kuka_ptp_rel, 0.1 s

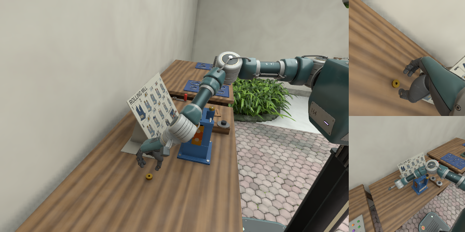R joints 89 2 -120 68 -122 61 -83, 652 78 827, 1 -2 -100, 98 -21 1, 42, tips 15 18 124, 24 75 126, 6 75 125, -10 40 66, -21 39 59. Torso joints 684. Base. Camera 533 618 1362, 7 -87 -49, -99 -12 8

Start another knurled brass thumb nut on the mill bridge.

GRIP(42.6)
